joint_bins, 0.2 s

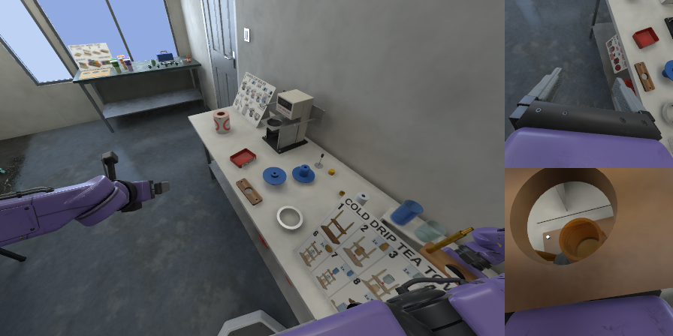R joints 0 110 103 77 12 -93 34, 121 -596 43, -15 66 -74, 98 22 0, 61. L joints 154 48 29 131 53 50 68, 531 205 271, 71 -6 -71, -9 -100 0, 94. Torso joints 726. Base. Camera 129 -20 685, 69 -18 -70, -25 -97 0

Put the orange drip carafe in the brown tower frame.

128 128 128 128 128 128 128 207 128 128 128 128 128 128 128 255 128 128 128 128
